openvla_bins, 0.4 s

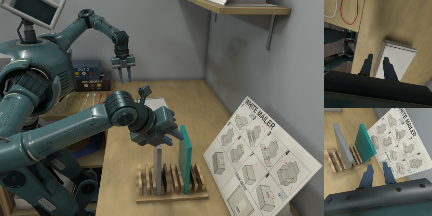R 32 83 726, 58 39 72, 80 -46 -39, 26. L -181 -139 1341, 7 89 44, 98 -15 15, 28. Base. Camera 664, 2 -90 -44

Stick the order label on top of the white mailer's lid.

148 197 103 118 96 85 59 128 128 128 128 128 128 65 128 128 128
